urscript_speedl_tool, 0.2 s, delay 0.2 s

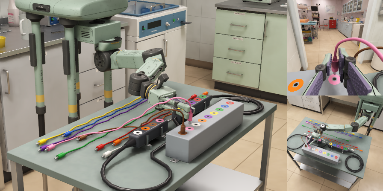R 151 578 1482, 68 12 -72, -73 -2 -69, 14. Base. Camera 1576, 0 33 94, 100 -1 0

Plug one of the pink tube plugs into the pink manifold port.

speedl(in_tool([0.000, 0.000, 0.000, 0.00, 0.00, 0.00]), a=5)
rq_move(254)
set_base([0.000, 0.000, 0.00])
